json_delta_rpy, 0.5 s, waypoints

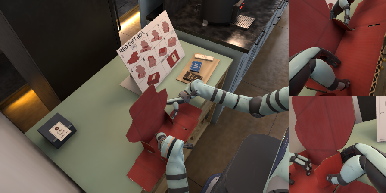R 512 -42 36, -27 89 -38, 96 29 0, 32, tips 13 18 104, 17 64 105, 3 61 105. L 454 84 15, 0 0 -100, -87 49 0, 40, tips 13 -13 104, 18 -67 105, 3 -66 105. Base. Camera 237 406 853, 42 -47 -78, -80 -60 -7

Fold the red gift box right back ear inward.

{"right": {"position": {"x": 7.3, "y": 13.4, "z": 1.6}, "rotation": {"roll": 3.4, "pitch": 3.9, "yaw": -6.0}, "grip": 0.09, "thumb": {"thumb_x": 1.1, "thumb_y": 15.5, "thumb_z": -3.2}, "index": {"index_x": -0.2, "index_y": -14.8, "index_z": -2.5}, "middle": {"middle_x": 0.0, "middle_y": -7.5, "middle_z": -1.2}}, "left": {"position": {"x": 0.3, "y": 0.7, "z": -8.9}, "rotation": {"roll": 0.1, "pitch": 0.2, "yaw": 0.3}, "grip": 0.31, "thumb": {"thumb_x": 0.0, "thumb_y": -8.0, "thumb_z": -0.1}, "index": {"index_x": -1.0, "index_y": 2.2, "index_z": 0.7}, "middle": {"middle_x": 0.0, "middle_y": -1.0, "middle_z": 0.9}}}
